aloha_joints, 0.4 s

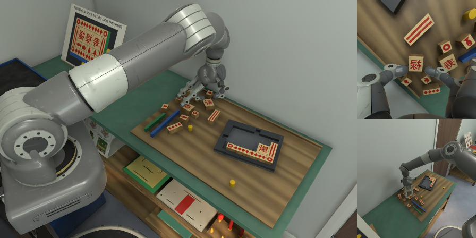R joints 0 72 42 67 -66 70 -138, 689 261 55, -4 0 -100, -96 28 4, 39, tips 0 -32 158, 30 124 157, 0 30 160, -30 125 157. Torso joints 838. Camera 124 -485 805, 36 64 -68, 87 -49 0
[0.000, 1.259, 0.741, 1.161, -1.158, 1.226, -2.403, 0.25, 0.000, -0.032, 0.158, 0.030, 0.124, 0.157, 0.000, 0.030, 0.160, -0.030, 0.125, 0.157, 0.838]

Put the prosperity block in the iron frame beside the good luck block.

[-0.003, 1.270, 0.737, 1.156, -1.158, 1.215, -2.396, 0.25, 0.000, -0.032, 0.158, 0.030, 0.125, 0.157, 0.000, 0.030, 0.161, -0.030, 0.125, 0.157, 0.838]
